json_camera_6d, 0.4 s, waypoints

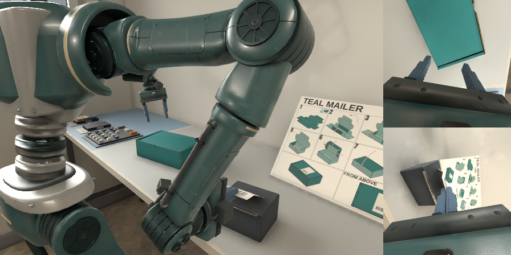R 88 144 545, 60 -3 80, 11 -99 -12, 0. L -149 -45 1084, 16 97 19, -94 21 -27, 71. Base. Camera 422, -2 -96 -29
{"right": {"position": [0.088, 0.144, 0.545], "rotation": [-0.792, -0.158, 0.589, 0.110, -0.987, -0.116], "gripper": 0.000}, "left": {"position": [-0.149, -0.045, 1.084], "rotation": [0.306, 0.131, -0.943, -0.938, 0.213, -0.274], "gripper": 0.071}, "base": [0.000, 0.000, 0.000]}

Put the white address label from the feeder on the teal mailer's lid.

{"right": {"position": [0.076, 0.110, 0.564], "rotation": [-0.793, -0.155, 0.589, 0.105, -0.987, -0.120], "gripper": 0.000}, "left": {"position": [-0.150, -0.045, 1.084], "rotation": [0.306, 0.131, -0.943, -0.938, 0.213, -0.275], "gripper": 0.071}, "base": [0.000, 0.000, 0.000]}
